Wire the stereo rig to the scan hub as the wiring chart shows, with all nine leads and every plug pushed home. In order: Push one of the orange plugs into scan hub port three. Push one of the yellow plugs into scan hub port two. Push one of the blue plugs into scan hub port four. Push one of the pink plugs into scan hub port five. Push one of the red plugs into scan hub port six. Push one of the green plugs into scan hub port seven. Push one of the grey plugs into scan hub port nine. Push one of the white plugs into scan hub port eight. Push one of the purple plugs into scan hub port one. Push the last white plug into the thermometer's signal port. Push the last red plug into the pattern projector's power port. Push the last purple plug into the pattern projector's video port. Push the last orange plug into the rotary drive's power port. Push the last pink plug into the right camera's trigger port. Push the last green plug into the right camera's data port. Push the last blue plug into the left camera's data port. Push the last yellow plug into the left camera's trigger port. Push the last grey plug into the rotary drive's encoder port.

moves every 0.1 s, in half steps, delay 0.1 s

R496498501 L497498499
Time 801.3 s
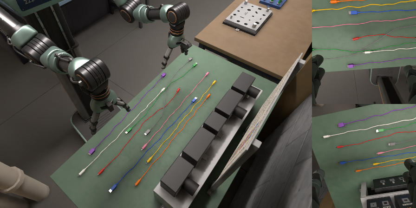C555 R456654345500600500573500569126t500425646i512574647m488574647e395615393 L521666437500600500427500431126t500575645i512426647m488426647e467633491

hold
hold
L497496502
hold
L497498502
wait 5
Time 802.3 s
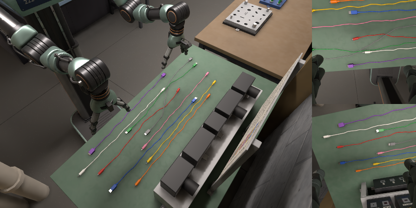C555 R456654345500600500573500569126t500425646i512574647m488574647e395615393 L520666437500600500427500431126t500575645i512426647m488426647e467633491

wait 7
Rt500501500i500499500m500499500 L496498501499502498500t500499500i500501500m500501500
R493508500500494500500t500509500i500491500m500491500 L489500505496508493500t500491500i500509500m500509500
R487520499499484498500t500512500i500488500m500488500 L479502512493516490500t500488500i500512500m500512500
R479532497501468497500t500511500i500489500m500489500 L471506517495532489500t500489500i500511500m500511500
R473540496501454497500t500508499i500490499m500490499 L466508521499550491500t500492500i500511500m500511500
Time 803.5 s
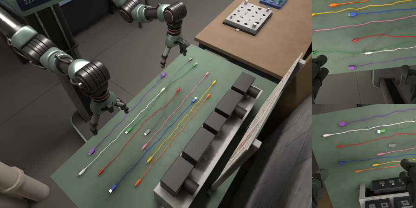C555 R455656345500600500569500573115t500433646i512565647m488565647e394616394 L519667438504600497423501436116t500567646i512434647m488434647e465635495

R468552495501442497500t500506500i500489500m500489500 L464510522501564494500t500493500i500511500m500511500
R467560493503436498500t500506500i500489500m500489500 L463510520502568496500t500494500i500511500m500511500
R466564492503436498500t500506500i500488500m500488500 L461510521505570497500t500494500i500511500m500511500
R467564493503436498500t500507500i500489496m500489496 L461512524506570498500t500494500i500511496m500511496
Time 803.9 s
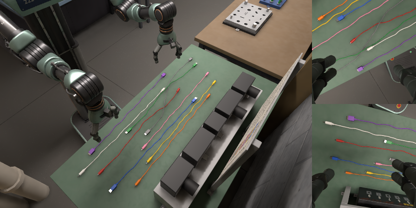C555 R449667344501600502534498594093t500442646i512552647m488552647e388622394 L511669443507600494403506476093t500557646i512448647m488448647e459639503

R465564494502436499500t500508500i500489491m500489491 L461512524507568500500t500493500i500511492m500511492
R465562494501436497500t500509500i500487485m500487485 L461510524506570498500t500492499i500513485m500513485
R468558495503440498500t500509496i500489488m500489488 L461510524506570498500t500491496i500512487m500512487
R469554494502448499500t500509493i500490493m500490493 L461510524504570499500t500491493i500511492m500511492
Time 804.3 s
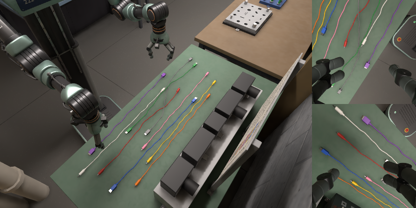C555 R442682342501600504485496599067t500451646i512536638m488536638e382627393 L503672448506600496405507529069t500549646i512463639m488463639e453641509

R477542494502464499500t500509489i500490497m500490497 L460512522504570499500t500491490i500510497m500510497
R483528497502482499500t500512487i500489499m500489499 L461512524506570501500t500487487i500506499m500506499
R490514499t500510491i500495500m500495500 L461512524506570501500t500489490i500505500m500505500
Rt500508495i500495500m500495500 L462510523506570501500t500492494i500505500m500505500
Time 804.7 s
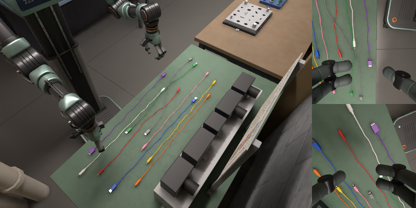C555 R437692341500600506458494591041t500465635i512523631m488523631e379628392 L495675453504600497433505574043t500535635i512476630m488476630e447642515

Rt500506499 L461510524505570504500t500495498
Rt500505500 L459512525505570504500t500495500
Rt500508500 L457512526504566502500t500493501
Rt500505498i500498499m500498499 L458512523501558502500t500495499i500501499m500501499
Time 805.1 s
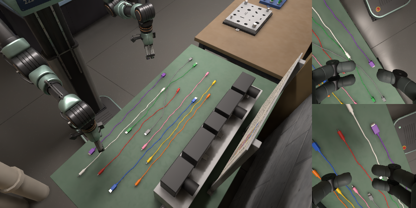C555 R437693341500600506458494590027t500474630i512519631m488519631e378629392 L486678458501600499480501598029t500526629i512480630m488480630e441643520

R497498499t500503500i500501500m500501500 L463510520501540502500t500497500i500500501m500500501
Rt500502499i500498499m500498499 L471508517501520502500t500498499i500502499m500502499
Rt500505498i500495498m500495498 L485504510t500495498i500505498m500505498
Rt500501500i500501500m500501500 L495500503t500499500i500499500m500499500
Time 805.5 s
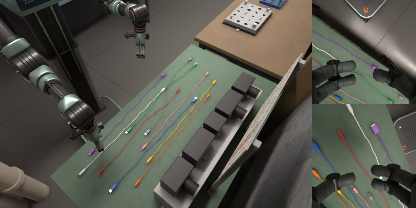C555 R437693341500600506458494590022t500479629i512518630m488518630e378628392 L479680463500600500511500599023t500521629i512481631m488481631e434643525

Ri500502501m500502501 L498498501500500500500t500501501i500498501m500498501
hold
Lt500501501
hold
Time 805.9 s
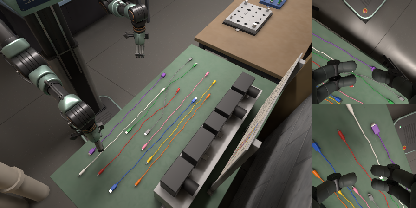C555 R437693341500600506458494590020t500481629i512518630m488518630e379628392 L478681463500600500512500599023t500521629i512481630m488481630e433643526

R495496503 L497496502
L497496502
hold
hold
hold
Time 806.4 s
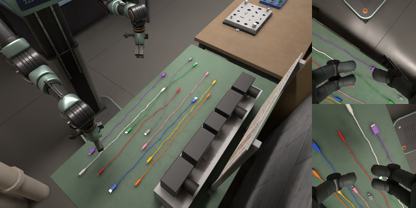C555 R436692341500600506458494590021t500480629i512518630m488518630e378629392 L478680463500600500512500599023t500521629i512481630m488481630e433642526

B503505504
B507513511
B512522518
B516530524
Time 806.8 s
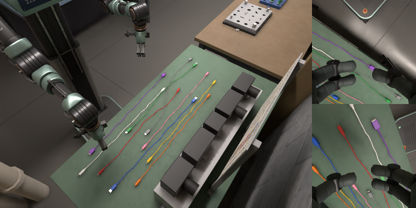C555 R442692343501600507456494590021t500480629i512518630m488518630e382629393 L481680466500600500509500600023t500521629i512481630m488481630e435642528

B520538531
B523545537
B526551541
B528556545
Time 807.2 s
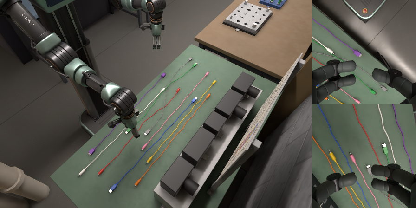C555 R475693357500600507447494585021t500480629i512518630m488518630e407629399 L502680483500600500499500600023t500521629i512481630m488481630e448642538

B529558547
B530560548
R498496504 B530559548
B529558548
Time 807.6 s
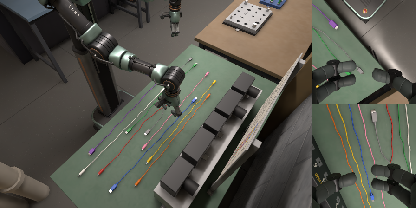C555 R519692383499600506435494576021t500480629i512518630m488518630e444629414 L527680512500600500485500599023t500521629i512481630m488481630e465642558

B527554544
B525550540
B523545537
B520538532
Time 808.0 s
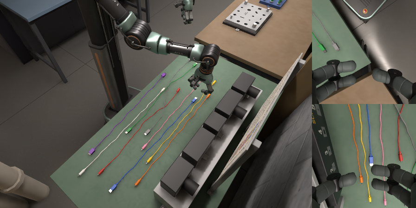C555 R555692412498600506426494567021t500480629i512518630m488518630e477629434 L546680541500600499472500596023t500521629i512481630m488481630e478642579

B516530525
B512522518
L494496494 B507512510
hold
